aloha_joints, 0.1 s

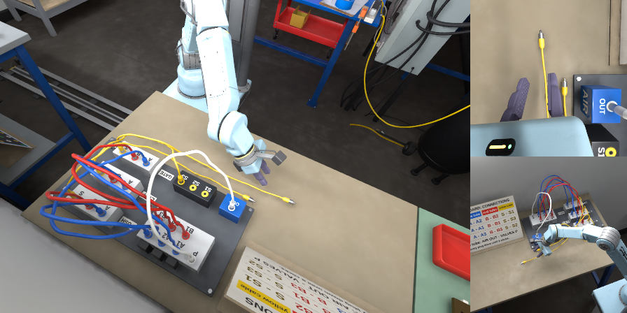R joints -41 34 0 90 39 45 72, 482 481 80, 1 64 -77, 98 14 13, 32. Torso joints 413. Camera 833 500 665, -54 -17 -82, -43 90 9
[-0.712, 0.600, -0.009, 1.568, 0.686, 0.781, 1.252, 0.45, 0.413]

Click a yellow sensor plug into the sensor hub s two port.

[-0.664, 0.623, 0.075, 1.593, 0.888, 0.702, 1.209, 0.45, 0.413]
